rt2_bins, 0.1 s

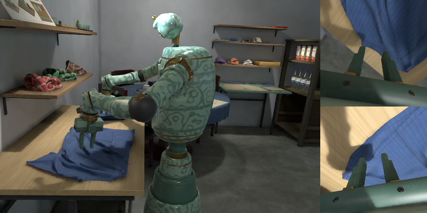R 462 -265 926, 12 3 -99, -91 41 -10, 31. L 432 306 948, 14 -2 -99, -86 -50 -11, 34. Base. Camera 174 1282 1397, -5 -96 -26, -100 4 5

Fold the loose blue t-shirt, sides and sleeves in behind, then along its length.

0 121 127 127 127 131 141 184 115 131 127 129 131 116 177 128 128 128
